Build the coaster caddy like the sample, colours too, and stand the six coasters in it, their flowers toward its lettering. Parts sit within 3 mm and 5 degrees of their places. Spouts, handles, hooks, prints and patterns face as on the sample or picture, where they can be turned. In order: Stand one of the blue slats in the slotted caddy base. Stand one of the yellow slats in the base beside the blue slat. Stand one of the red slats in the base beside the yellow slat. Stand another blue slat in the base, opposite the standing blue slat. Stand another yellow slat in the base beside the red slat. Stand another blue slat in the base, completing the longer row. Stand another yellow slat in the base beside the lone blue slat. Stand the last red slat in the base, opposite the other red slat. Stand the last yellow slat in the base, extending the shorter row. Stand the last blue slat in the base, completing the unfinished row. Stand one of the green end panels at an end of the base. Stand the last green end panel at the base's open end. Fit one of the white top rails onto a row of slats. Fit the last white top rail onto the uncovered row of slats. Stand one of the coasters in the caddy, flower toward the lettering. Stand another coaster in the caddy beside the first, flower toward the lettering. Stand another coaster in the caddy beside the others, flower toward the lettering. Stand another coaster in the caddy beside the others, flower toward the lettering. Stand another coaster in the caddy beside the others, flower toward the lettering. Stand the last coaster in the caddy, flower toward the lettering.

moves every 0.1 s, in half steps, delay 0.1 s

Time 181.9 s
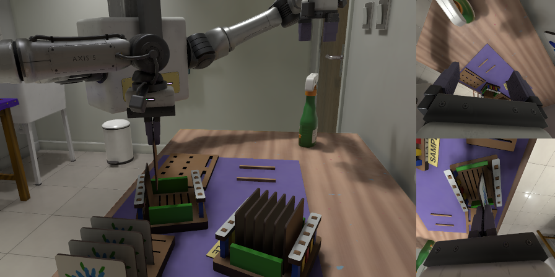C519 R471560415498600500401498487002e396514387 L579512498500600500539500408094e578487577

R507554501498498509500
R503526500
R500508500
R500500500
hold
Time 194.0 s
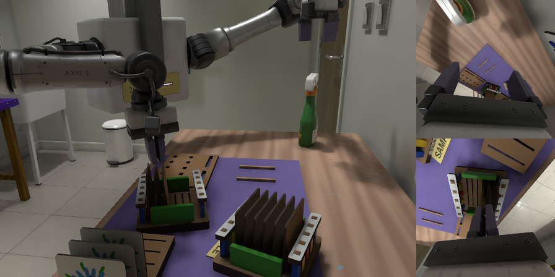C519 R473565406504600501409504458005e391515388 L579512498500600500539500408094e578488577

R485508433499460502500
R485508433499460502500
R485508433499460502500
R484510435497462500500
R484510435497462500500
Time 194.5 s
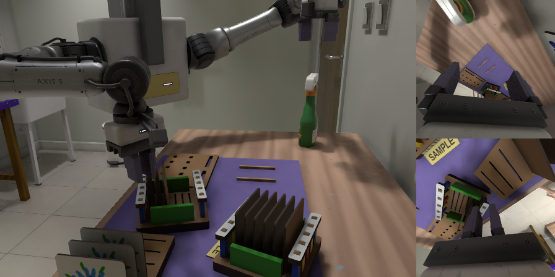C519 R468567388502600502430503428017e386517388 L579512498500600500539500408094e578488577

R484508432499460502500e497498500
R484506432499460502500
R485508433497460500500
R484510435496460502500
R486508439497462500500
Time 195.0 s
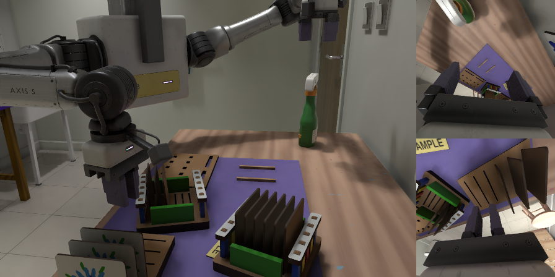C519 R464569371501600501460502409017e384517389 L579512498500600500539500408094e578487577

R491514454499470502500
R494520472499478502500
R496516489
hold
R500500500
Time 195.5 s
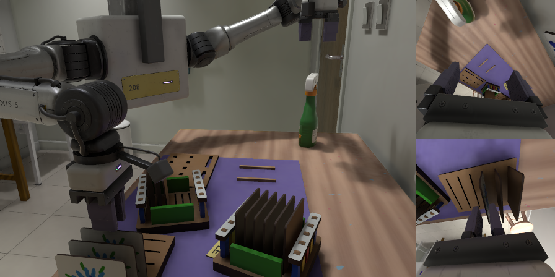C519 R461573361500600500482500402017e385519389 L579512498500600500539500408094e578487577

hold
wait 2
R500512500
R500524500
R502530501
R502526501500498500500
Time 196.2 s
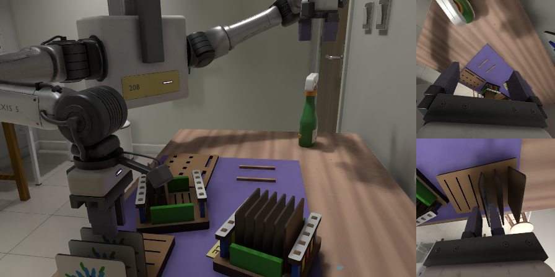C519 R461576361500600500482500402017e385521388 L579512498500600500539500408094e578487577

R500516500
hold
hold
R500500500500500500482
hold
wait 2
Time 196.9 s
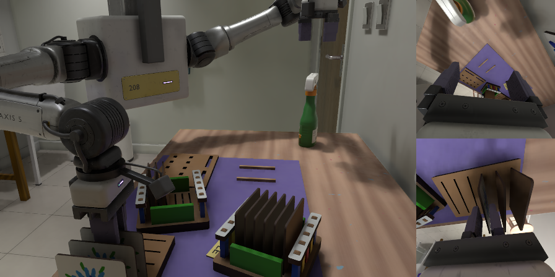C519 R461579361500600500483500401017e385522388 L579512498500600500539500408094e578487577

hold
hold
R500496500
R500472500500502500500
R500446503500506500500
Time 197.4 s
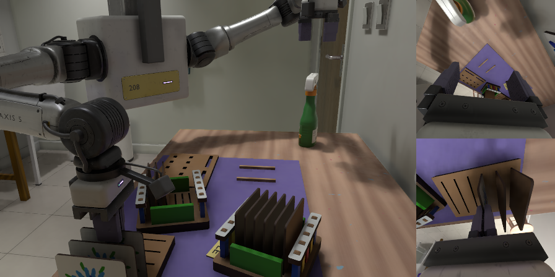C519 R461578361500600500483500401002e385521388 L579512498500600500539500408094e578487577

R506432515500520500500
R510436532500534500500
R518444551500540500500
R521456566500540500500e506478499
R523462573502540501500e511476499
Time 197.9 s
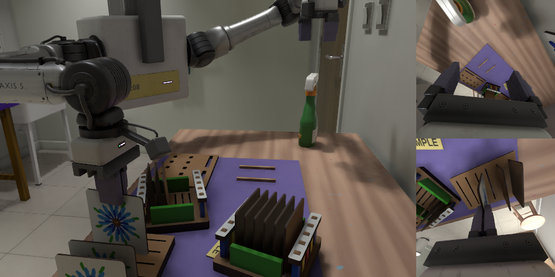C519 R463563367500600500463500407002e384517389 L579512498500600500539500408094e578487577

R524462574503540500500e514480499
R525462573501540498500e517484498
R524460572500540500500e520480498
R524462572500540500500e524476499
R524462574500540500500
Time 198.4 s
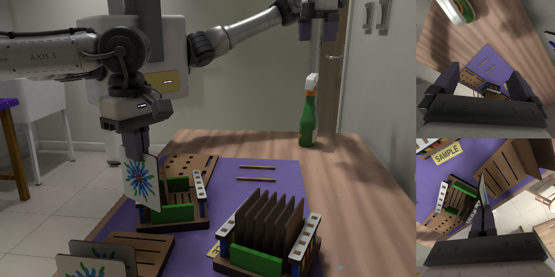C519 R470553386500600500432500426002e388511388 L579512498500600500539500408094e578486577

R524462574502542501500
R525460573502542501500
R525464573501540498500
R524472572501540498500
R520502563500540500500
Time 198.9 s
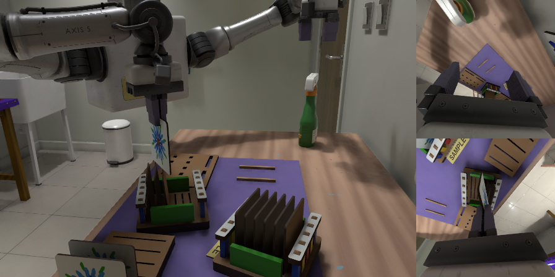C519 R477543405500600500410500456002e397505388 L579512498500600500539500408094e578487577

R516538550500538500500
R509574530500532500500e517522496
R504592511502524501500e509532495
R504602501501512506500
R507600501498504512500
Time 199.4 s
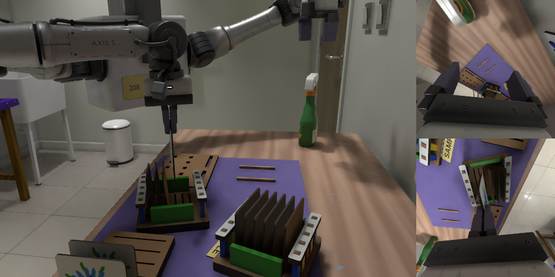C519 R480558416499600500401499486002e405510387 L579512498500600500539500408094e578487577

R509580502498500512500
R507556501498500509500
R503528500
hold
hold
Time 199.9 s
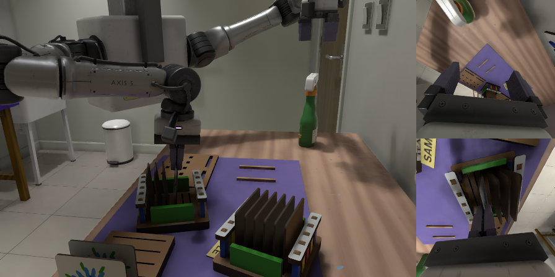C519 R482573416491600499401491487002e411516387 L579512498500600500539500408094e578487577

hold
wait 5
R500506500
R501510498
R507508501
R510502500
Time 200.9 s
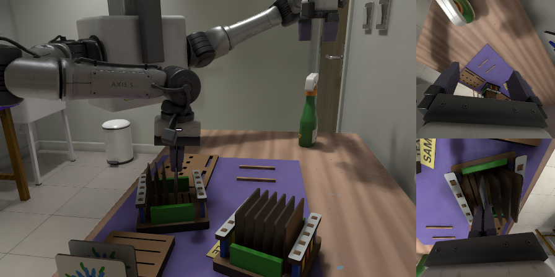C519 R482574416491600499401491487002e411516387 L579512498500600500539500408094e578487577

R504504501501498498500
R497506500501500496500
R494506501
hold
hold
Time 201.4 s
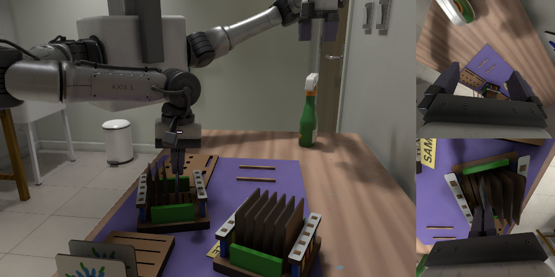C519 R482575416493600499401493487002e410517387 L579512498500600500539500408094e578487577

hold
R494506498502500491500
R487512497503500484500
R484512497501500483500
R490508500501500486510
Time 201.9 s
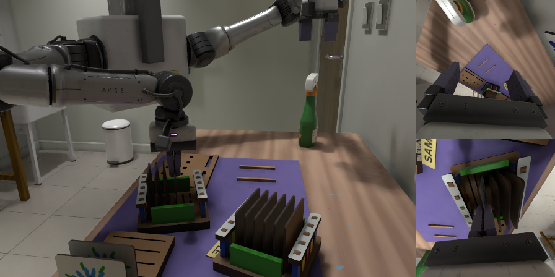C519 R481577416500600500401501487002e406518387 L579512498500600500539500408094e578487577

R494506501501500493506
R498498499501498498500
R498476499500494500500
R498452496499488502500e499470502
R494438482499478502500e490462502
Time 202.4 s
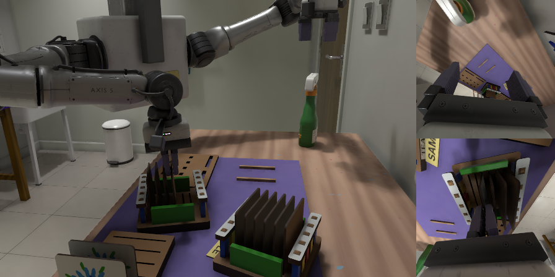C519 R479574416506600501401506484005e401519387 L579512498500600500539500408094e578487577

R490436465499466502512
R485456446499462502500
R479482431499460502500
R477500424499460502500
R477508421499460502500
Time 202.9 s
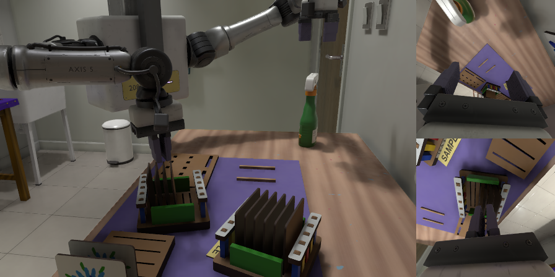C519 R475564401504600501413504451017e392513387 L579512498500600500539500408094e578487577

R478510423499460502500
R478510423499460502500
R477510421499460502500e482500503
R476510423497460500500
R478510423497460500500
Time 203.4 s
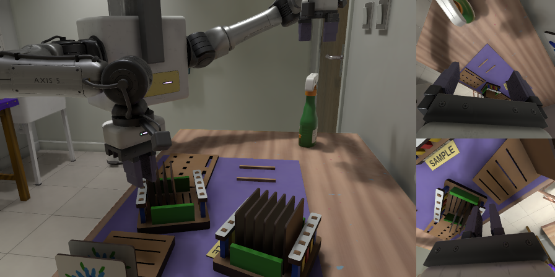C519 R468566381502600502436503423017e386515388 L579512498500600500539500408094e578487577

R478510423499460502500
R478510423499460502500
R477510424497460500500
R477512424496460502500
R479512428496462502500
